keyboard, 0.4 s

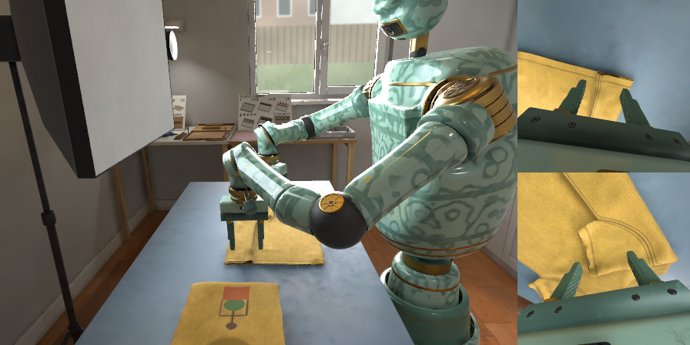R 25 409 1015, 1 100 0, -85 1 53, 76. L -39 411 726, 1 100 0, -100 1 3, 58. Base. Camera 461, -1 30 95, 100 2 0

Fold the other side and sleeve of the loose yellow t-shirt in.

R> d52 r24 w34 L> d56 r21 s17
